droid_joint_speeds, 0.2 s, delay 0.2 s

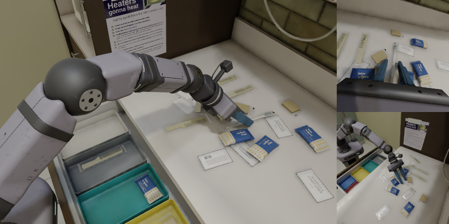R joints -27 50 73 127 -26 62, 719 234 920, 71 -3 -70, 8 -99 12, 37. Torso joints 763. Camera 329 -234 1514, 20 67 -71, 96 -28 1

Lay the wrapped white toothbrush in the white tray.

[0.00, 0.00, 0.01, -0.01, 0.01, 0.02, 0.73, 0.000]
